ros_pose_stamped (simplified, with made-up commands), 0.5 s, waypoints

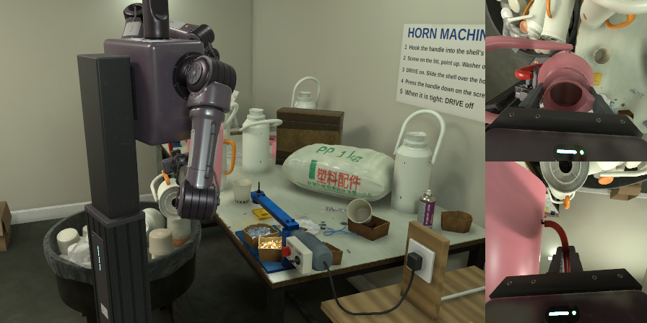R 218 222 227, 36 91 -19, -93 32 -19, 12. L 342 188 380, -5 1 -100, 95 -31 -5, 83. Base. Camera -591 -1148 712, 61 74 -30, 77 -64 0
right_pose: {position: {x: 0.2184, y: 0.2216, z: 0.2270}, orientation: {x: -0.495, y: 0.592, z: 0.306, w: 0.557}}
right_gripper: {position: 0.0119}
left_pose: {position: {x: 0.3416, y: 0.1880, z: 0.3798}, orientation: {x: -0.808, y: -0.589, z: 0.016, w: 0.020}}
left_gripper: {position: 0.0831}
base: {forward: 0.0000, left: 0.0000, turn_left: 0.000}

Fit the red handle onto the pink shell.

right_pose: {position: {x: 0.2206, y: 0.2179, z: 0.2269}, orientation: {x: -0.494, y: 0.588, z: 0.307, w: 0.561}}
right_gripper: {position: 0.0000}
left_pose: {position: {x: 0.3416, y: 0.1880, z: 0.3804}, orientation: {x: -0.808, y: -0.589, z: 0.017, w: 0.017}}
left_gripper: {position: 0.0727}
base: {forward: 0.0005, left: -0.0001, turn_left: 0.000}
